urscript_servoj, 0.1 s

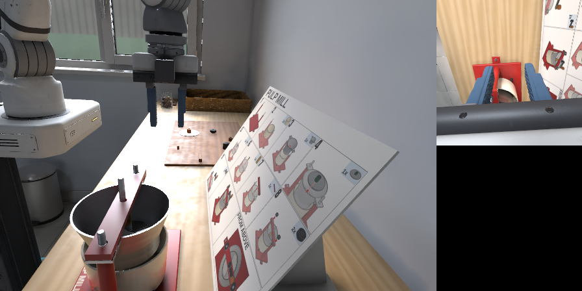R joints 33 23 109 0 48 -126, 473 -266 1068, 0 0 -100, 100 6 0, 41. Torso joints 591. Base. Camera 541 -743 1202, 7 93 -36, 100 -5 6
servoj([0.5723, 0.4060, 1.9050, 0.0000, 0.8322, -2.2051])
rq_move(161)
set_torso([0.591])
set_base([0.000, 0.000, 0.0000])

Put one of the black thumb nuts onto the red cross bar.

servoj([0.4670, 0.3860, 1.9726, 0.0127, 0.7838, -2.1175])
set_base([0.000, 0.000, -0.0003])
